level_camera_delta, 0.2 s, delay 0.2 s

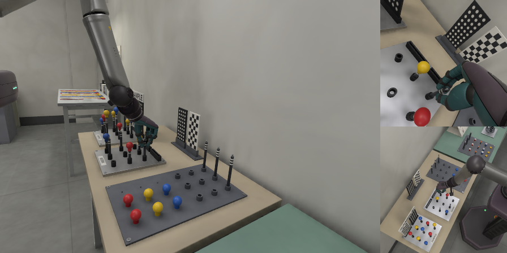R -165 299 742, 0 100 0, 61 0 79, 5, tips 15 36 125, 24 57 126, 6 56 126, -10 40 63, -21 40 57. Base. Camera 1208, 2 27 96, 100 -8 0

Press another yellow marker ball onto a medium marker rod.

R500500500500500500514t500494500i500507500m500509500r500500502l500500501 B500500500
